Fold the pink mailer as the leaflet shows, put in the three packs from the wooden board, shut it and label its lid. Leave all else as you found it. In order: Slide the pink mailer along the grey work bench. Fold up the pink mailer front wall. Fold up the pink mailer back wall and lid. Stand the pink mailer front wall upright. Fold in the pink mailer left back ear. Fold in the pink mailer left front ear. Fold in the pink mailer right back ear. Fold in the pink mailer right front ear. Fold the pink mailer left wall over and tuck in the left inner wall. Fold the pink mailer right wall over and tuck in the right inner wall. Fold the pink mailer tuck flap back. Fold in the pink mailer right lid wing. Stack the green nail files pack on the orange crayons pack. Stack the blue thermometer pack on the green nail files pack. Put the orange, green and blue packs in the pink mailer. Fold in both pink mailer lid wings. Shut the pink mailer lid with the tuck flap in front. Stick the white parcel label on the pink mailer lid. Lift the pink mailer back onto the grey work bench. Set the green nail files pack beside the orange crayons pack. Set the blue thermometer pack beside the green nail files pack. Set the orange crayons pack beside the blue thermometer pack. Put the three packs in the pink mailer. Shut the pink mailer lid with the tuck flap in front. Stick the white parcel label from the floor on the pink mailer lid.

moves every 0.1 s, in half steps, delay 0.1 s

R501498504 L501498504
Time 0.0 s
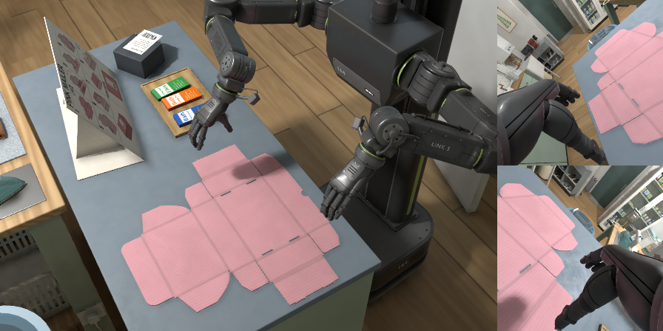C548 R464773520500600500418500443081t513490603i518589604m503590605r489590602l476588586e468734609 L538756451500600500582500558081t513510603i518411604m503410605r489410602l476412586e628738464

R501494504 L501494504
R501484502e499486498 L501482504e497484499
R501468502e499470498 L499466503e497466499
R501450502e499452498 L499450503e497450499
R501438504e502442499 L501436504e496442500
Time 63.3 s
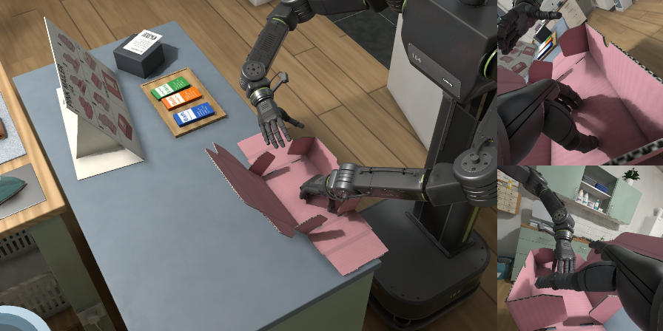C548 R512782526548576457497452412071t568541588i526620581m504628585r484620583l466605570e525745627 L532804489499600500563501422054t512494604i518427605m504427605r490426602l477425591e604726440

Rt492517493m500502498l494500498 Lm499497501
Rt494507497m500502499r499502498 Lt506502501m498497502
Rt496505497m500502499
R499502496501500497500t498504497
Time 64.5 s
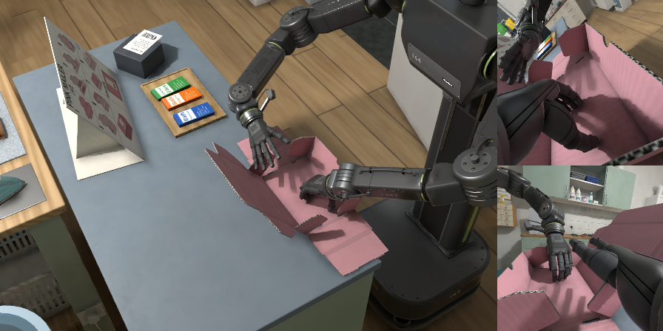C548 R508791518564566461488458410041t558574572i529622578m505632582r480624579l458603570e525756612 L532804489499600500563500422054t513494605i518427605m504427605r490426602l477425591e604726440

R530522512498500516500l500501498 Lt506503500
R534520515497500514500
R535518519497500510500
R537518518498500507500
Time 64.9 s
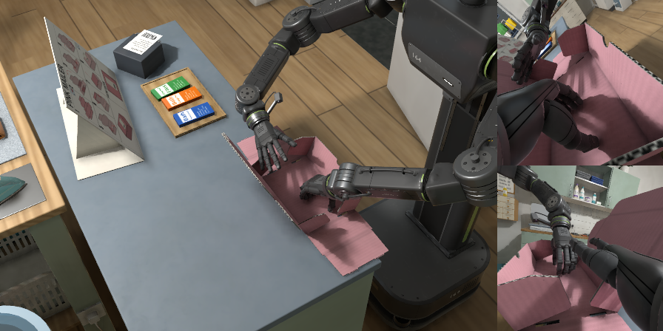C548 R513795520557571459492455411041t558574572i529622578m505632582r480624579l460604569e527758617 L532804489499600500563500422054t513494605i518427605m503427605r490426602l477425591e604726440

R537520518500500504500l498500499
R534520515500500506500
R525522510498500511500l497500498
R515522505496500517500l497500498
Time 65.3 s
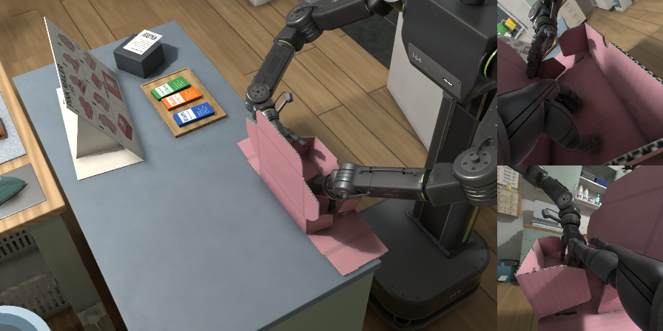C548 R518798523553574458495454411041t558574572i529622578m505632582r480624579l459604569e530759623 L532804489499600500563500422054t513494605i518427605m503427605r490426602l477425591e604726440

R507524502495498519500l498501497 Lm499496502
R501524497495500521500
R499526492496500523500t500499501 Lt506503500
R498530484494500524500
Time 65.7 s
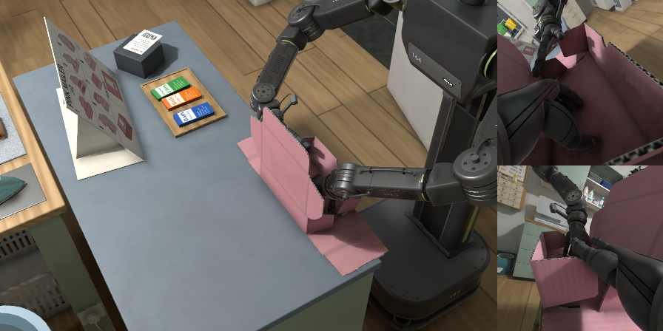C548 R518800523544578456501451413038t556576571i529622578m505632582r480624579l458604569e531759623 L532804489499600500563500422054t513494605i518427605m503427605r490426602l477425591e604726440

R497532475494500524500l500501497e502514482
R497534469493500522500l500502496e502516478
R498534467494500517500t503496503l500502495
R500532466494500511500t504495503l499502495 Lt505503500
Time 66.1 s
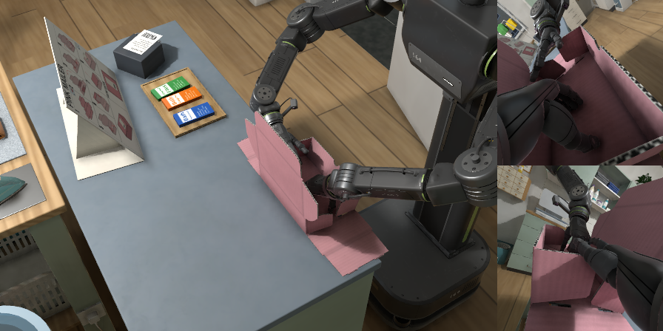C548 R516801519535582455506450414036t553578570i529622578m505632582r480624579l458604568e530759621 L532804489499600500563501422055t513494604i518427605m503427605r490426602l477425591e604726440

R501528476t505494504l498501496
Rt506493504l498500497
Rt506493503l498499498
Rt506493502l498499499 Lt505504500
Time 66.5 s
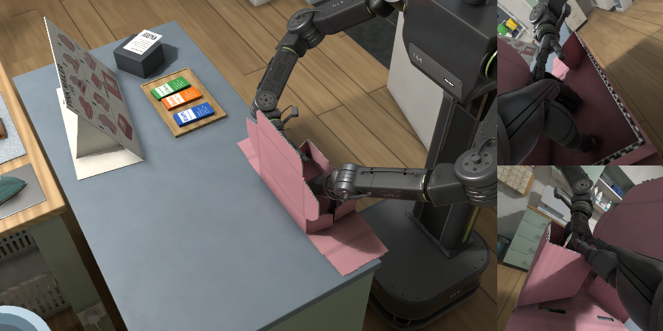C548 R515803514531583454510449414039t555576573i529622578m505632582r480624579l459607564e529761617 L532804488499600500563501422055t513494604i518427605m503426605r490426602l477425591e604727440

Rl497499499 Lt504504500
Rl497498499
Rt509491502l497498500
Rl497498500 Lt504505500
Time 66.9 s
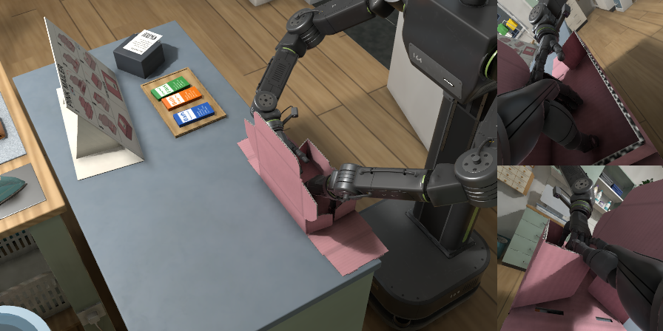C548 R515803514531583454510449414039t555576573i529622578m505632582r480624579l458607564e529761617 L532804488499600500563501422055t513494604i518427605m503426605r490426602l477425591e604726440

Rl497498500 L504494499m499498501
Rt508491503l498498500 L503448497
Rl498498500 L505404490499498498500t500501500m499499501
Rl498498500e511516500 L512374480503496501500t497497500m500502499e542432475
